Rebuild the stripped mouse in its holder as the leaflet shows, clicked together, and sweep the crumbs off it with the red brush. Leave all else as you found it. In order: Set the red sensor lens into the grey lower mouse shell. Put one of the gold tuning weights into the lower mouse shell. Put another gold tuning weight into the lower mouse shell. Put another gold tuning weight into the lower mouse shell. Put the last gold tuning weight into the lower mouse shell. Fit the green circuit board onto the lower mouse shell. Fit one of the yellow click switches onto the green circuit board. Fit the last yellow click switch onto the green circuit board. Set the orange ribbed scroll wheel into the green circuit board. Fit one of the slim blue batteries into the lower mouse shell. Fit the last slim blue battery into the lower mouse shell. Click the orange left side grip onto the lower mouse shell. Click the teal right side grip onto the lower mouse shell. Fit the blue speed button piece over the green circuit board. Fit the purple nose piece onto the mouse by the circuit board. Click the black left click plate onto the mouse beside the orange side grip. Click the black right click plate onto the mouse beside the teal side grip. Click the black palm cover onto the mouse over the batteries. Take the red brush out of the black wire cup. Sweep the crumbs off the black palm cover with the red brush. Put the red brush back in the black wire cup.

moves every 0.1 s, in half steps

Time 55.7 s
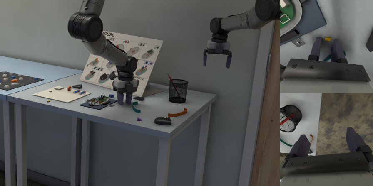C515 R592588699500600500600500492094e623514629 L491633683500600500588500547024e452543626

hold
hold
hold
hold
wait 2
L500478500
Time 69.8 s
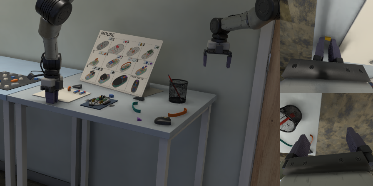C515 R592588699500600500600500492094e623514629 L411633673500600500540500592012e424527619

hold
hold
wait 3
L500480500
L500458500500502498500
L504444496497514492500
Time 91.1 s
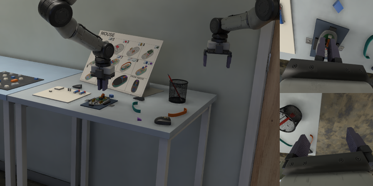C515 R592588699500600500600500492094e623514629 L464620692502600508596500472014e422531632

L449494541514424498540
L445498544516418500500
L443498544518416504500
L443498542517418506500
L443496542515418508500e545526497
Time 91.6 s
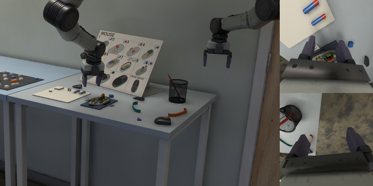C515 R592588699500600500600500492094e623514629 L449619703489597520589500546054e430534626

L441496540513420509500
L448498537511426511500
L463510524507446509500
L478518516503468506500
L489514507502484504500
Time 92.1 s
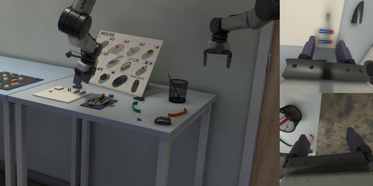C515 R592588699500600500600500492094e623514629 L437620711471594517549500587054e442541630

hold
hold
hold
hold
L500516502500498500500
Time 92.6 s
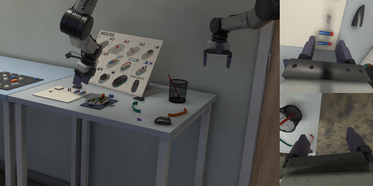C515 R592588699500600500600500492094e623514629 L437621711470594516547500588054e443542631

L500530502500494500500
L500530502
L500524500
L500518500
L500512500
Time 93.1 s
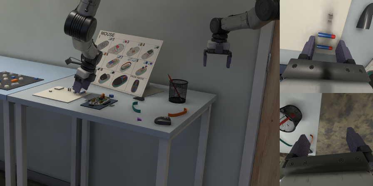C515 R592588699500600500600500492094e623514629 L437628712469594515545500589054e446544634

hold
hold
L500500500500500500460
L500502500500500500460
L500502500500500500460
hold
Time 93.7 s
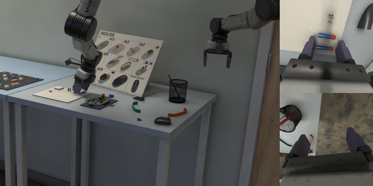C515 R592588699500600500600500492094e623514629 L436629712469594515545500589050e446544634

L500500500500500500460
L500500500500500500490
L500500500500500500490
L500500500500500500490
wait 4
L500480500
L502458496e482488482
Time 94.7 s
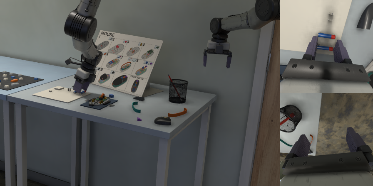C515 R592588699500600500600500492094e623514629 L437627712469594516545500589043e446544633

L506444485
L513442469
L531464437
L546488408500498500500
L552500393e517476415
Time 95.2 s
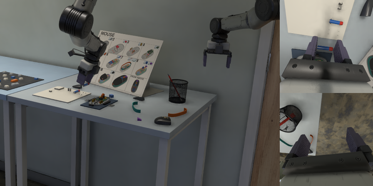C515 R592588699500600500600500492094e623514629 L443616699469594515544500590043e445539618

L551502397500498500500e517472421
L544504410e519474434
L536510427e522478450
L523528456e519492478
L510542481e516508502
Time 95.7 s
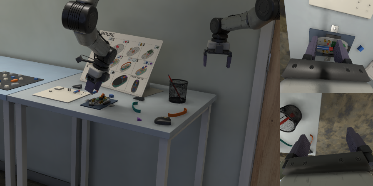C515 R592587699500600500600500492094e623514629 L454618678469594515544500590043e450533603

L502534496e511510509
L500518498500498500500e505506507
hold
hold
L500500502
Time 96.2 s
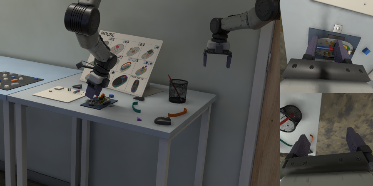C515 R592588699500600500600500492094e623514629 L454624676469594515543500590043e452534604

hold
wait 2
L500504500
L500508500
L500510500
L500510500
